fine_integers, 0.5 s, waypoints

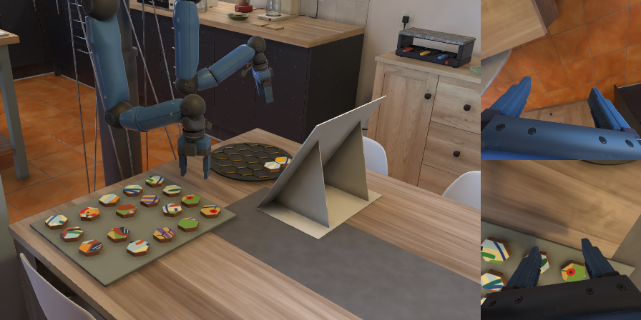R 429 -192 811, 1 1 -100, 93 36 1, 66. L 276 466 864, 14 17 -97, -79 62 0, 94. Base. Camera 1376 -1329 1568, -51 75 -43, 82 57 3
42930,-19194,81087,17683,25918,198,6601,27561,46625,86387,-12869,26389,1427,9400,0,0,0

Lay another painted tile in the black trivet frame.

35017,-37159,80970,17833,25896,31,6601,27573,46620,86386,-12870,26388,1439,9400,-10,3,-1
